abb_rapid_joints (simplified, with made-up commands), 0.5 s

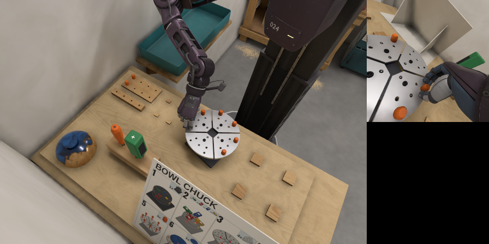R joints 72 38 -101 114 32 -59 70, 468 -35 127, 0 1 -100, 91 42 0, 20, tips 13 23 105, 20 56 106, 5 55 105, -8 33 54, -18 34 49. Torso joints 801. Base. Camera 782 266 854, -35 -38 -86, -75 66 2
MoveAbsJ [71.9,37.9,-100.6,114.2,32.3,-58.8,69.5], v10, fine, tool0;
g_MoveTo 20.5;
Set_thumb [12.9,22.5,104.8];
Set_index [20.2,56.1,105.8];
Set_middle [4.9,55.2,105.2];
Set_ring [-8.4,33.4,54.1];
Set_little [-18.4,33.7,48.6];
Set_torso [801.3];
Set_base [0.0,0.0,0.0];

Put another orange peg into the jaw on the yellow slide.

MoveAbsJ [77.4,45.3,-100.6,118.8,37.6,-58.6,67.9], v100, fine, tool0;
g_MoveTo 28.4;
Set_thumb [12.9,18.5,104.8];
Set_index [20.2,60.1,105.8];
Set_middle [4.9,59.2,105.2];
Set_ring [-8.4,33.5,55.0];
Set_little [-18.0,32.6,49.9];
Set_base [-0.1,0.1,0.0];
